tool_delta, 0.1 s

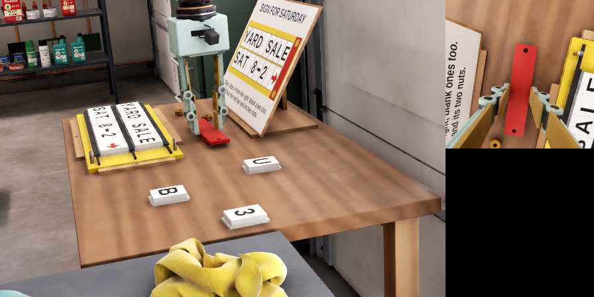R -74 419 1528, 0 100 0, -95 0 -31, 43. Camera 456, -3 30 95, 100 9 0

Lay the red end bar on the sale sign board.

R500501487500500499490
